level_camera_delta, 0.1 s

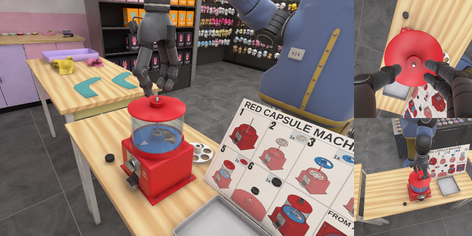R -46 184 519, -1 100 0, 55 1 84, 46, tips 0 -35 177, 15 33 178, -15 34 178. Camera 1243, 2 48 88, 100 -4 0

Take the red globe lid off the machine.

R499523499500500500501t500500500i500500500m500500500
